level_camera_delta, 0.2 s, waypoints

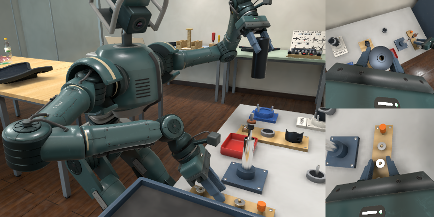R 137 429 553, 61 77 -16, -24 -2 -97, 35. L 346 129 933, 29 76 -58, -89 0 -45, 49. Base. Camera 1245, 0 35 94, 100 1 0

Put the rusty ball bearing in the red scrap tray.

R500470501500500500500 L499499500500500501489 B499500500
